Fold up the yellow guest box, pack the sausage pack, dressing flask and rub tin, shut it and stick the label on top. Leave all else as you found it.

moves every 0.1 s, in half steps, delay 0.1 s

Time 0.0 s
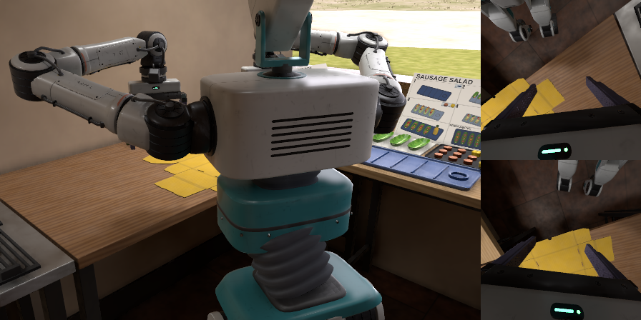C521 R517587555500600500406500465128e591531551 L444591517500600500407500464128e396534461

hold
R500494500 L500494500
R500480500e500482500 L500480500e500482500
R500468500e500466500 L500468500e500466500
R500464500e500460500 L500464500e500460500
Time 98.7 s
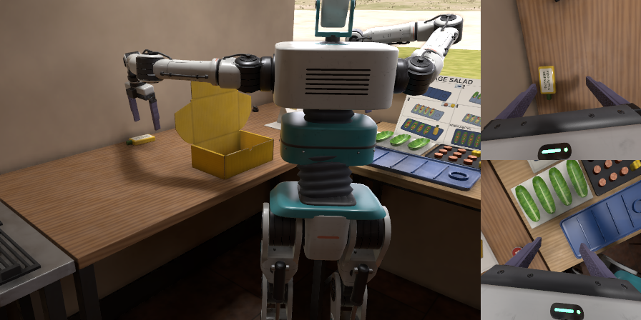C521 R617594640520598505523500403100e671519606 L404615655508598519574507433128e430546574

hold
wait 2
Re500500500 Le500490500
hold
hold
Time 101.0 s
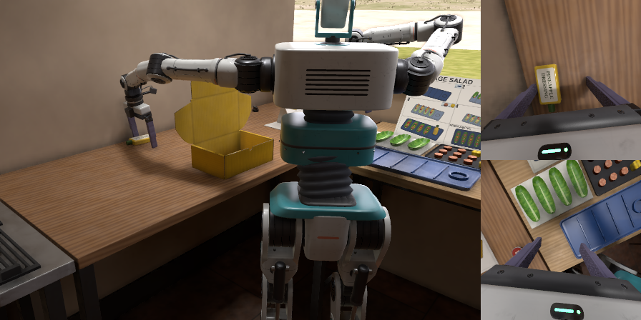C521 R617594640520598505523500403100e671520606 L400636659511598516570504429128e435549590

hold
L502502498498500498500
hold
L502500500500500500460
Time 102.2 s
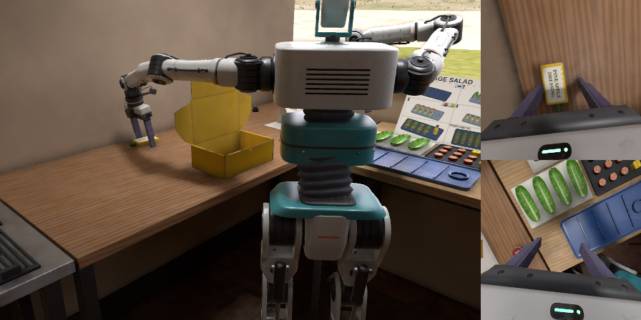C521 R617594640520598505523500403100e671520606 L402637658514598514570500429071e436550590

L500500500500500500460
L500500500500500500490
L500500500500500500490
L500498500500500500490
L500488500
L500470500
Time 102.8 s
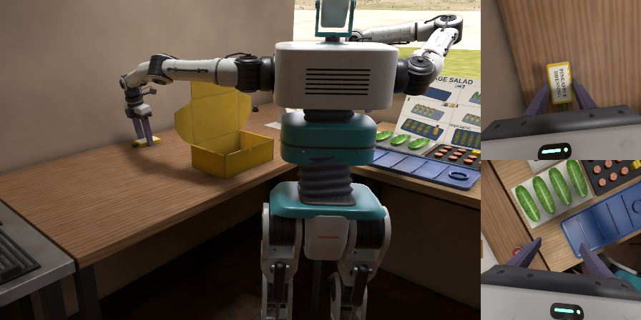C521 R617594640521598505523500403100e671520606 L402637658514598514570500429055e435550590

L500438500
L500410500
L500424500
L500458498
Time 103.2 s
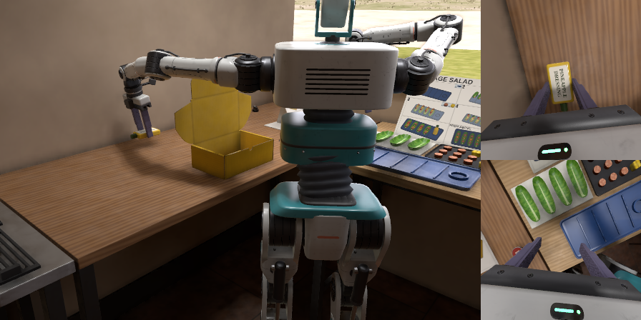C521 R617594640521598505523500403100e671520606 L402624658514598514570500429055e434545587

L500484500
hold
hold
hold
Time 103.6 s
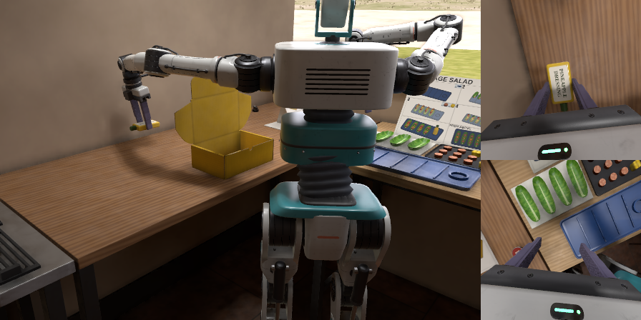C521 R617594640521598505523500403100e671520606 L402619658514598514570500429055e434544586

B499500502
B497500509
B493500520
L496500496 B490500532
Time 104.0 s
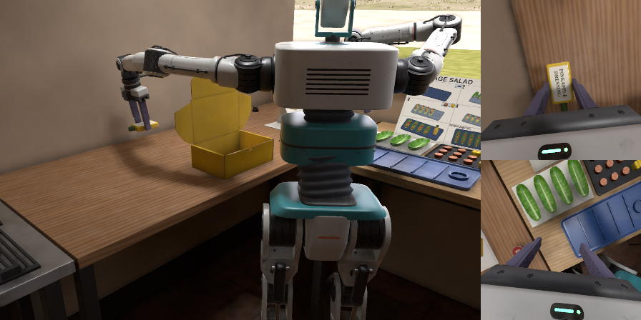C521 R614594641520598506526500403100e669520608 L399619652513598514572500431055e432544581

B486499543
R498500500 B483499552
R498500500 L500498498 B480499559
B478499566
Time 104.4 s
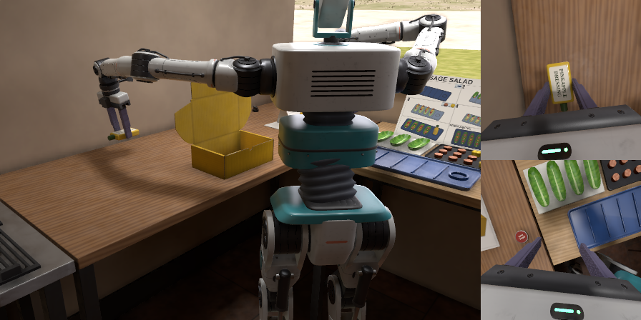C521 R598594640519598509540500408100e657520616 L383619618511598516582500443055e428544553

B477498572
L500498498 B476498576
R500500500 B475498578
B474498578
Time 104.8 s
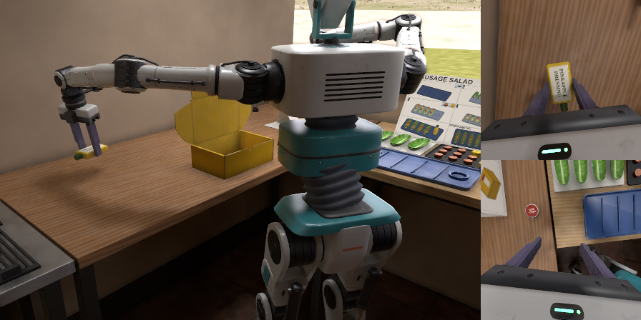C521 R578594635517598512557500418100e644520623 L372619571508598518592500460055e428544522

B475498576
B476499573
L500498502498500500500 B478499569
B479499563
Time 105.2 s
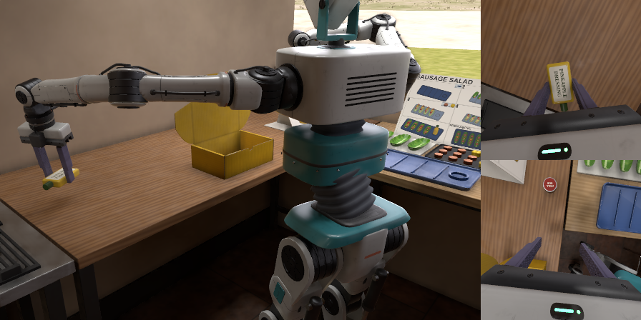C521 R555594623514598516576500435100e618520628 L372619509503598519599500484055e440544471

B482499556
B485499547
R502500502 B488499537
L500500504 B491500526
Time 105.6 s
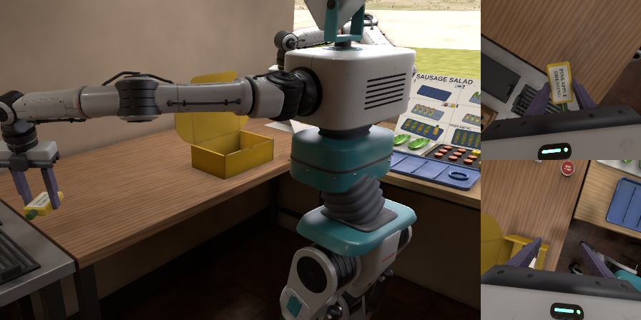C521 R544594615511598518584500446100e607520628 L378619477501598519600500498055e449544451

B495500515
R502500502 L500500506
hold
hold
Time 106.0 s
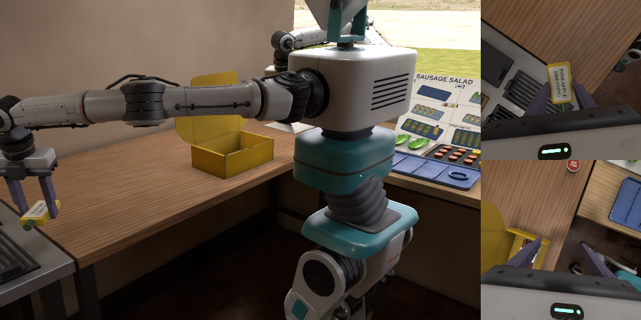C521 R541594612510598518586500449100e603520628 L380619469500598519600500502055e454544443

R500500498
hold
hold
L500498500
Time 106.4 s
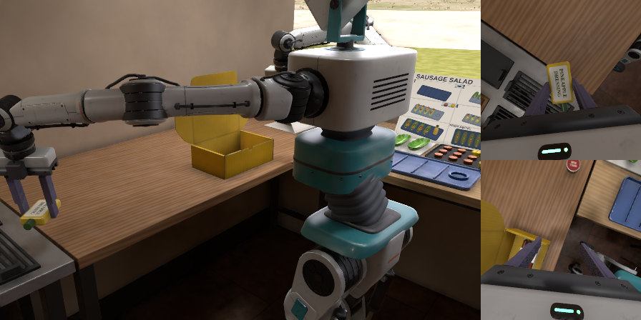C521 R541594612510598518586500449100e603520628 L380619469500598519600500502055e454544443

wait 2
R511504519498484500487 L520468524500506500500
R521508538496468498500 L542442549500512500500
R529512544496464498500 L561448567498514500500
R527512544496464498500 L570472577500514500500
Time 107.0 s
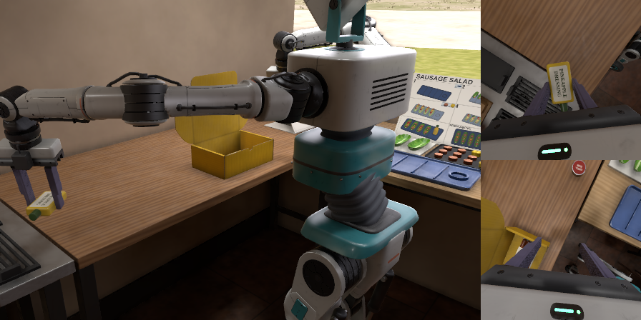C521 R544595617509598518593499463088e611523630 L386611476500598519600500496055e457542437

R523510542496462498500 L572486582500514498500
R525510542498462498500 L576488582500514498500
R527510544498464498500 L576488586500514498500
R525510542496464498500 L576490584500514498500
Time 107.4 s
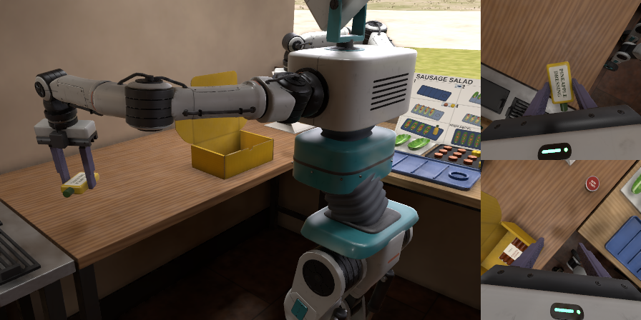C521 R549598625505598517599497487087e618526631 L400608491502598517599501487055e459543434

R523510542496462498500 L574490584500514498500e493486516
R525512542498462498500 L574492584502514498500e488482523
R525512542498464498500 L574490586502514498500
R525512542496464498500 L574492584500514498500
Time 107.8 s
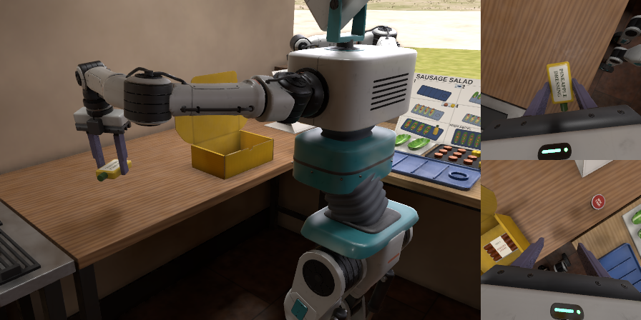C521 R554600635502599516599495515087e628531631 L416606509504598517597500477055e457540437

R525514542496462498500 L574494584500512498500
R525514542496462498500 L574494584502512500500
R525514542498464498500 L574492582502514500500e484474553
R525514542498464498500 L574492584500514498500e486468559
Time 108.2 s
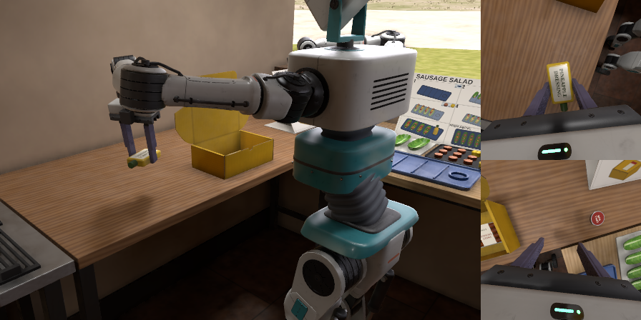C521 R560603644500599513590494543087e635534630 L433605528505598516595500467055e454537446

R525514542496462498500 L574492584500514498500
R525516540496462498500e514502495 L572494584502514500500
R525516540498462498500e514502495 L574494584502514500500
R525516540498462498500 L574492582502512500500
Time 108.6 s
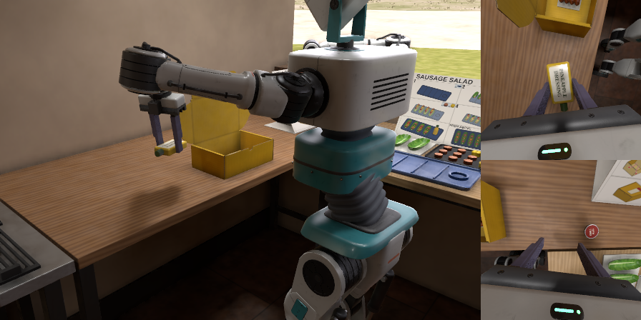C521 R566607654499600509572495569087e640537628 L451603548508598516590500456055e450529465

R525518540496464498500 L574492584502512498500
R525518540496464498500 L574494584500514498500
R525518540496462496500 L572496584500514500500e513482591
R525518540498462498500 L572494584502514500500
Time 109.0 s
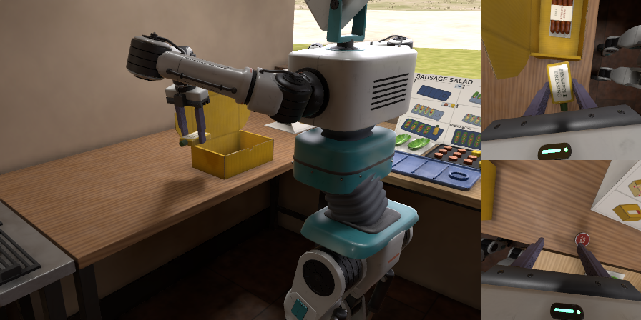C521 R571610662498600506553496584087e641539628 L465602564509598515586499449055e451527480

R525518538498464498500 L574496584502514498500
R525518540496464498500 L574498584502512498500
R523518540496462498500 L572498584504512500500
R525520540498462498500 L572500582502514500500
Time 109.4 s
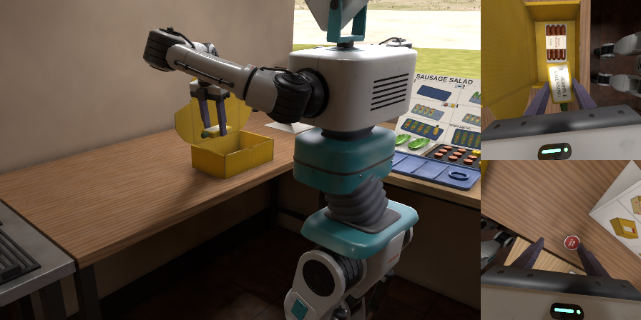C521 R576614670498600503528498596087e641540628 L481601583511598514580499440055e456525501

R525518540498462498500 L572502582502514500500e550502588
R523516536496466498500 L568510577502512500500
R514510523498478498500 L550528558
L530540534
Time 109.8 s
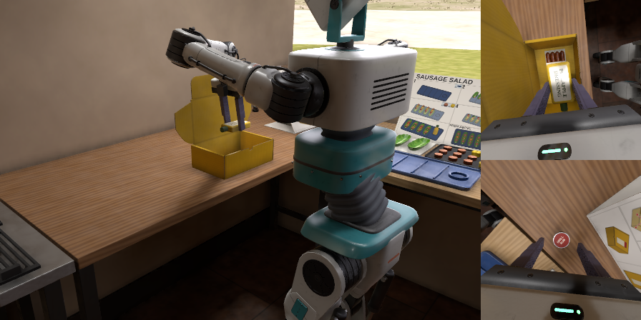C521 R582618679499600500500500600087e638542630 L497602600513598513574499433055e466527520

L511530515
L502512504
L500504500
hold
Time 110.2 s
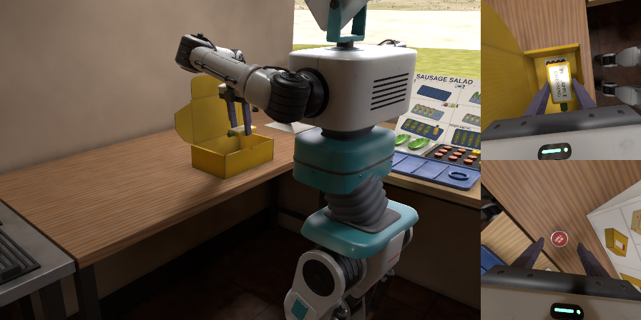C521 R582618680500600500497500600087e638542630 L501609605513598514573500432055e469530525

hold
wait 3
R502500498
hold
hold
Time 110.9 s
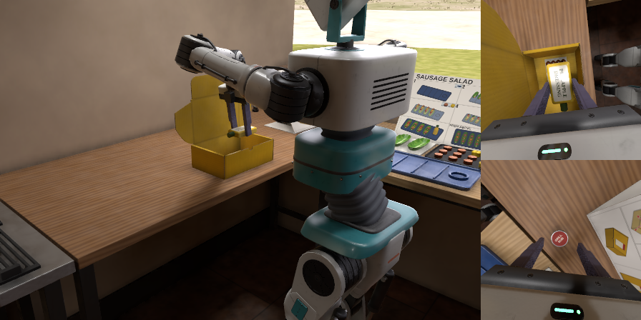C521 R583618680500600500497500600087e638542630 L501609605513598514573500432055e469530525

hold
L500536506
L499572512
L499586510
L500578504
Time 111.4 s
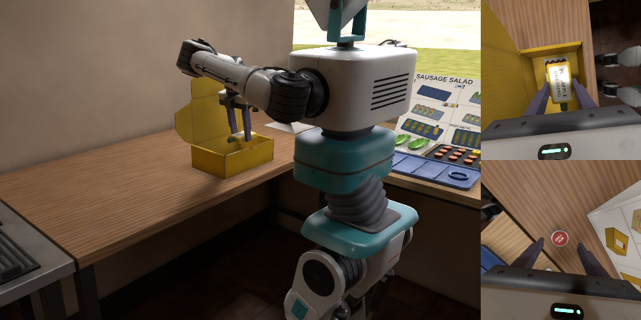C521 R583618680500600500497500600087e638542630 L501617606513598513573500432055e470535527

L500558500
L500538500502500500516
L500518500
hold
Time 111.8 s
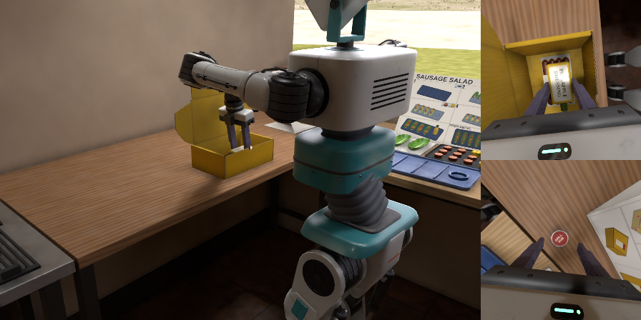C521 R583618680500600500497500600087e638542630 L501630607513598514573500432055e470542529

hold
hold
hold
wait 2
R506534496 L500480500
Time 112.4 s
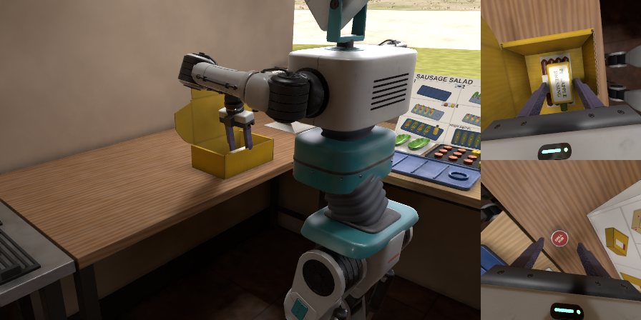C521 R583618680500600500497500600087e638542630 L501631607513598514573500432071e470542529

R512568495 L500456500
R512576497 L500426496
R504564498 L501406488e493446481
R500548498 L497406464e483438463
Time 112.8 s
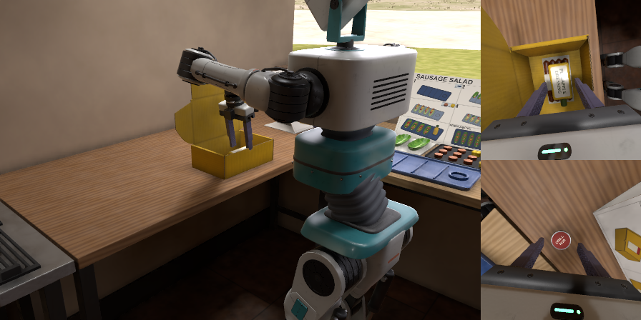C521 R584630679500600500497500600087e638545630 L501621606513598515573501432071e470538527

R500532500500500500460 L490418439e470442444
R500514500502500500460 L467436427
R498502500502500500460 L443452428
R500486500 L427466430498500498500
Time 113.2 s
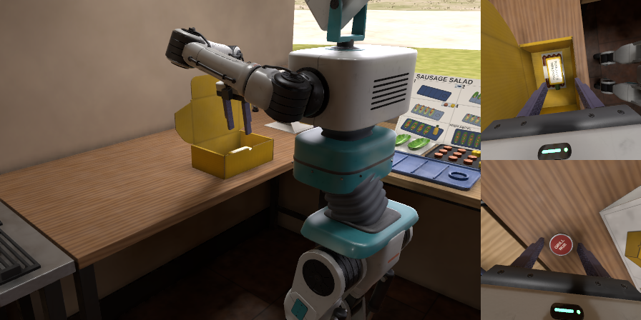C521 R585637679500600500497500600087e637548630 L498603595512598515574501432071e463526516

R500468502 L419472434
R500434500500500500460 L415474435500500498500
R500410500498500500490e510472495 L415474435
R500428500498500500490e504472496 L415472435500500498500
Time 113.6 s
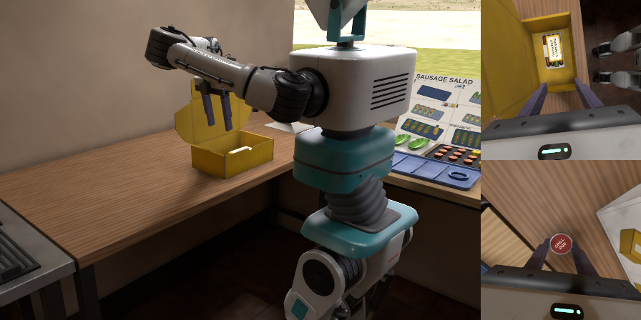C521 R584627679500600501497499600056e640544629 L478596579514598516574501432071e453525493

R500462500500500500490e502484498 L416472438
R500486498e500494500 L416474438500502498500
L416474438e495500437
L414474437500500500500
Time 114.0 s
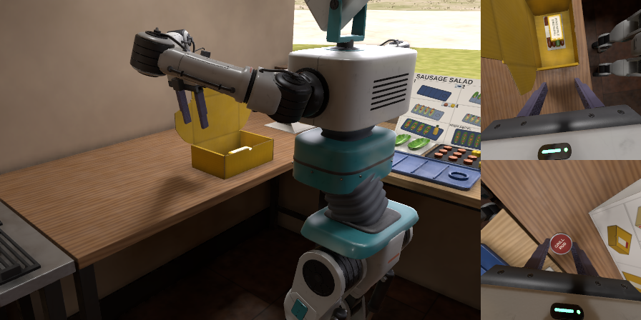C521 R585619679500600500497500600056e640542629 L462590567515597517573500432071e451526481

L416472438
R500502502 L416474438500500500500
L416474438
L414474437500500498500
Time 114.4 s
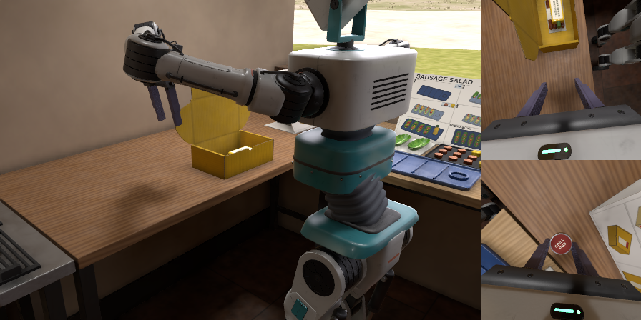C521 R585619679500600500497500600056e640541629 L444584553516597517573500432071e450527469

L422474442
L453486464
L485496487
L500500500e502492500
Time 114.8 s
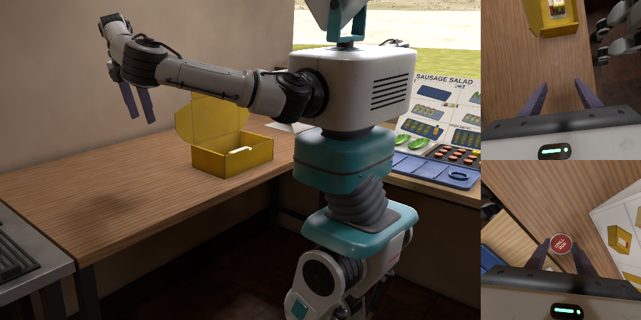C521 R584619679500600500497500600056e640541629 L428579542517597518573500432071e451529464

hold
hold
R483470483500492500500
R462442465500484500500
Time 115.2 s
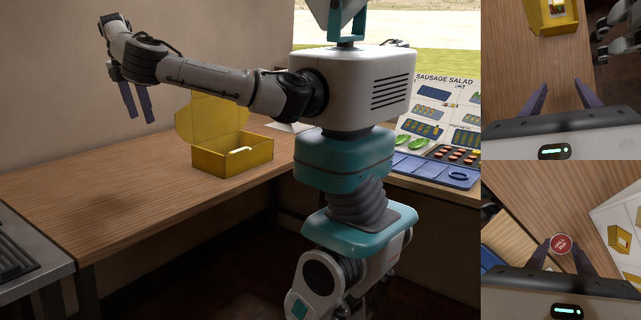C521 R584619679500600500497500600056e640541629 L428579542517597517573500432071e451528464

R444446446500482500500
R431470433498484498500
R423482428498484500500
R423486428498482500500
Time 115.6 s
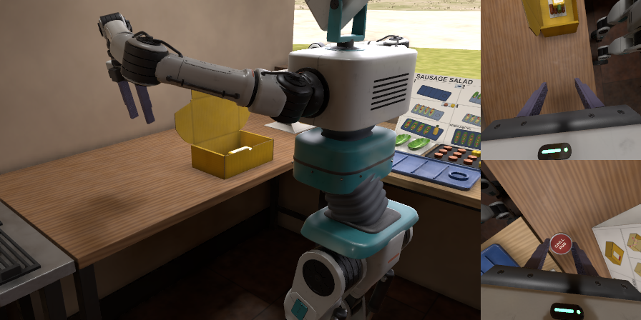C521 R571609666500600501483500599056e636537630 L428579542517597517573500432071e451528464

R425488428500482500500
R423490428500482500500
R423490426498484502500
R423490426498484502500e441482506
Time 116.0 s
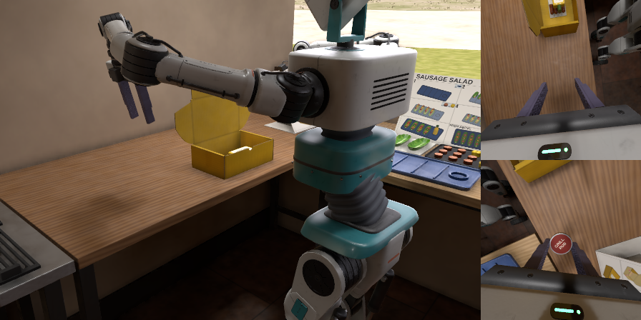C521 R556607652501600501472499596056e628536632 L428579542517597517573500432071e451528464

R423490428500482502500
R423490428500482500500
R425492426498484500500
R425492428498484500500
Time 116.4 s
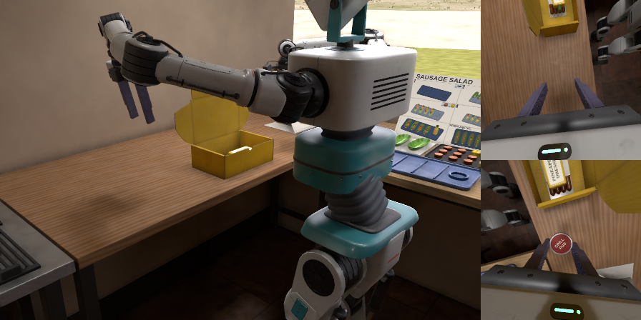C521 R540605636500600501459500591056e614532632 L428579542517597517573500432071e451528464

R423492428500482502500
R423494428500482502500e421488484
R423494428500484502500e419486478
R423494428500484502500
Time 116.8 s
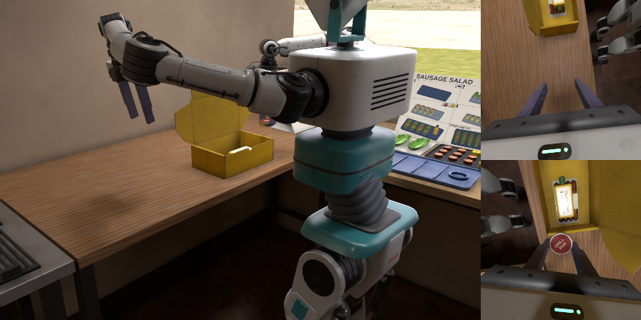C521 R521603619501600500447500585056e592529629 L428579542517597517573500432071e451528464

R423494426500482502500
R423496426500482500500
R423498428500482500500
R423500428500484502500
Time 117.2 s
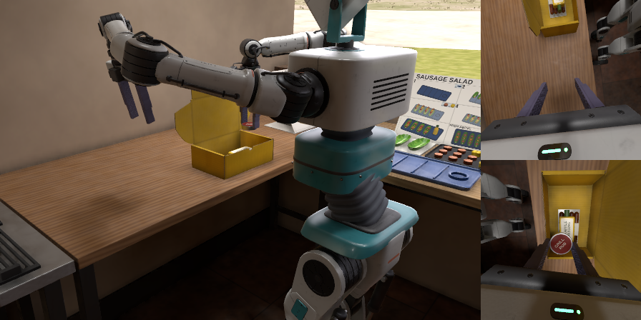C521 R504602602501600500436501577056e573530621 L428579542517597517573500432071e451528464

R423504428500484502500
R429510433500484502500 L500500500
R453528454500490502500
R477542480500496502500
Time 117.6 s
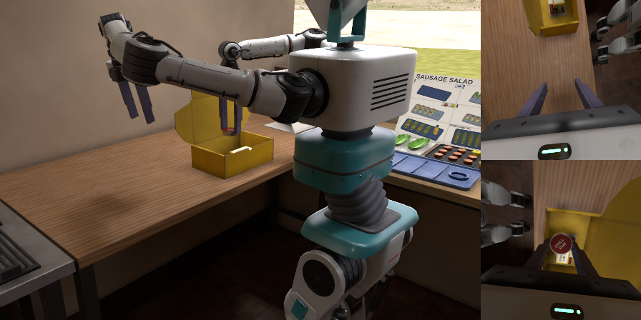C521 R490603589501600500428501569056e561532611 L428579542517597517573500432071e451528464

R492532495
R498514500
hold
hold
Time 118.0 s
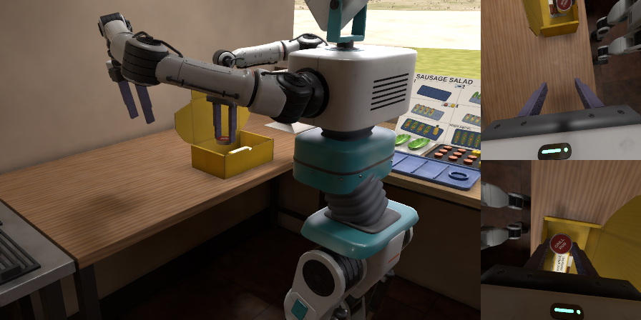C521 R487609586500600500427500568056e558535609 L428579542517597517573500432071e451528464

hold
R489530509
R481560515
R485578511
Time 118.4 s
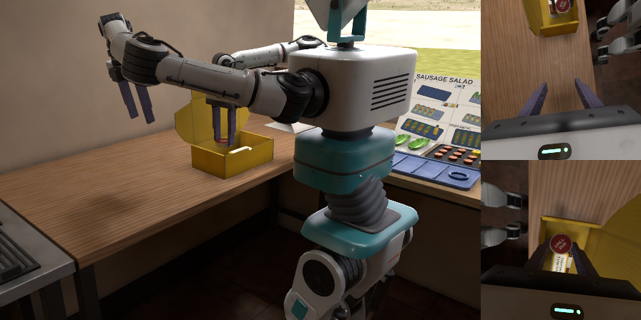C521 R485614587500600500427501568056e557537609 L428579542517597517573500432071e451528464

R494580506
R500576500
R500566498
R500548500
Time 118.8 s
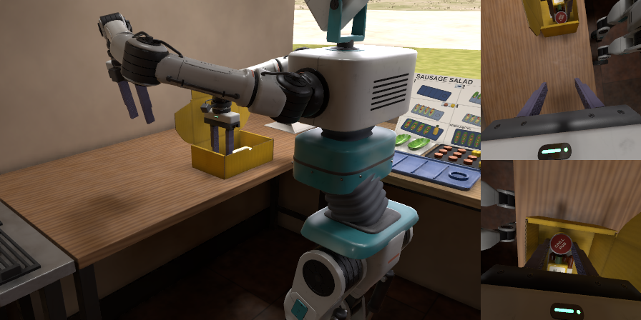C521 R484631588501600500427501568056e555546608 L428579542517597517573500432071e451528464

R500532500500500500520
R500516500
R500514500
R500514500500500500500e502496500
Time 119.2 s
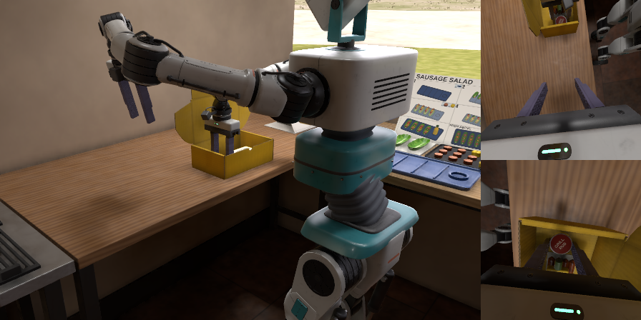C521 R484635588500600500427500568056e554550607 L428579542517597518573500432071e451528464

Re502498500
hold
hold
hold
